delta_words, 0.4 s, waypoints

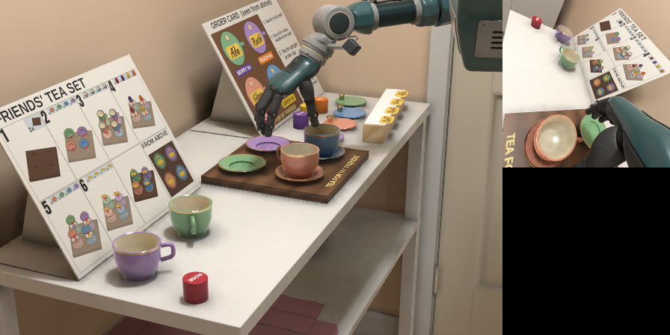R 71 532 1592, 0 100 1, -90 1 -44, 94, tips 15 -8 124, 22 101 125, 4 102 125, -13 102 122, -28 101 104. Base. Camera 1433, -1 36 93, 100 2 0

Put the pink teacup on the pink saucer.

R right 18 down 27 near 26 ccw 4 close 1t499501500m500500500r500500500l500499501 B500500500
